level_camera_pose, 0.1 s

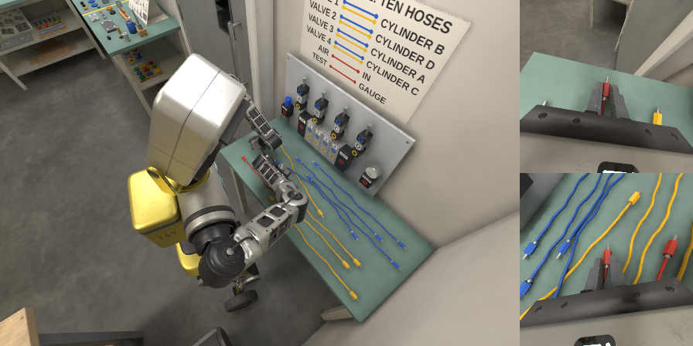R 106 967 522, 67 71 -20, -28 0 -96, 14. L -80 948 804, -47 62 63, 81 0 59, 15. Base. Camera 986, -4 84 53, 100 5 0
R526742380567571480472500404014 L480737451453562563581500559015 B500500500

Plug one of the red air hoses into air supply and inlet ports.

R527742380567571480471500404000 L479737450455564562581500559000
